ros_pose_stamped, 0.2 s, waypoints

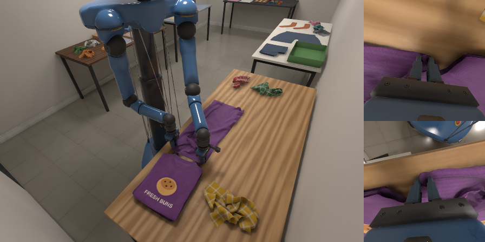R 369 -54 817, 7 4 -100, -48 88 0, 19. L 570 52 818, 5 3 -100, 48 -88 0, 17. Base. Camera 1127 -357 1798, -66 32 -68, 47 88 -4
right_pose: {position: {x: 0.3687, y: -0.0543, z: 0.8168}, orientation: {x: -0.246, y: 0.968, z: 0.012, w: 0.038}}
right_gripper: {position: 0.0192}
left_pose: {position: {x: 0.5704, y: 0.0516, z: 0.8178}, orientation: {x: -0.968, y: -0.248, z: -0.026, w: 0.009}}
left_gripper: {position: 0.0175}
base: {forward: 0.0000, left: 0.0000, turn_left: 0.000}

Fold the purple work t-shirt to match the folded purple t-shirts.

right_pose: {position: {x: 0.3697, y: -0.0561, z: 0.8146}, orientation: {x: -0.247, y: 0.968, z: 0.007, w: 0.037}}
right_gripper: {position: 0.0132}
left_pose: {position: {x: 0.5705, y: 0.0507, z: 0.8147}, orientation: {x: -0.968, y: -0.248, z: -0.025, w: 0.004}}
left_gripper: {position: 0.0125}
